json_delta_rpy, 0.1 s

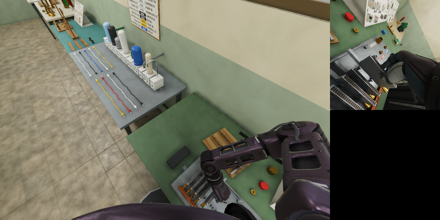R 180 -217 129, -15 10 -98, -66 -75 3, 4, tips 14 33 102, 19 51 104, 3 50 104, -9 34 55, -18 32 50. Base. Camera 124 2 795, 59 4 -80, 6 -100 0

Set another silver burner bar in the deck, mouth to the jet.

{"arm": {"position": {"x": 0.2, "y": 0.1, "z": -4.2}, "rotation": {"roll": 0.1, "pitch": 0.2, "yaw": 0.1}, "grip": 0.00}}
